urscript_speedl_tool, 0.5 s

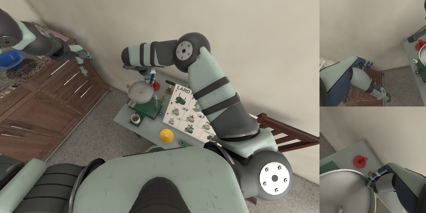R -66 524 416, -5 96 -27, 44 26 86, 0, tips 13 34 104, 18 43 105, 4 42 105, -10 36 102. L -306 336 353, -1 100 1, 14 1 -99, 81, tips 13 10 103, 18 -89 104, 3 -89 105, -11 -90 102. Base. Head -8 64. Camera 739, 0 90 43, 100 0 0

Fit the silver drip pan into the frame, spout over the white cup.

speedl(in_tool([0.010, 0.040, 0.144, 0.00, -0.01, 0.00]), a=5) # right
rq_move(254) # right
set_thumb([0.000, 0.000, 0.000]) # right
set_index([0.000, 0.000, 0.000]) # right
set_middle([0.000, 0.000, 0.000]) # right
set_ring([0.001, -0.002, -0.001]) # right
speedl(in_tool([0.000, 0.000, 0.000, 0.00, 0.00, 0.00]), a=5) # left
rq_move(0) # left
set_thumb([0.000, 0.000, 0.000]) # left
set_index([0.000, 0.000, 0.000]) # left
set_middle([0.000, 0.000, 0.000]) # left
set_ring([0.000, 0.000, 0.000]) # left
set_base([0.000, 0.000, 0.000])
set_head([0.00, 0.00])
